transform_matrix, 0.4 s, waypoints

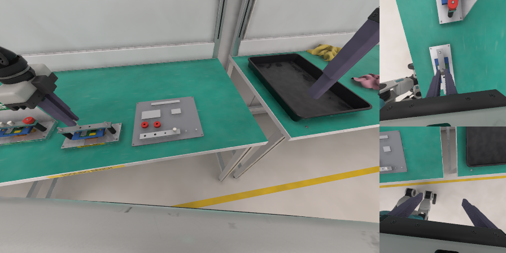R 360 -300 285, 0 0 -100, 0 -100 0, 128. L 392 428 103, 0 0 -100, 98 22 0, 13. Base. Camera 143 5 443, 59 4 -81, 6 -100 0
right matrix: 1.000 0.000 0.000 0.360 0.000 -1.000 0.000 -0.300 0.000 0.000 -1.000 0.285; gripper: 0.128
left matrix: -0.215 0.977 -0.001 0.392 0.977 0.215 0.000 0.428 0.000 -0.001 -1.000 0.103; gripper: 0.013
base: 0.000 0.000 0.000

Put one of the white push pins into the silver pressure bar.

left matrix: -0.216 0.976 0.000 0.393 0.976 0.216 0.000 0.428 0.000 0.000 -1.000 0.095; gripper: 0.009
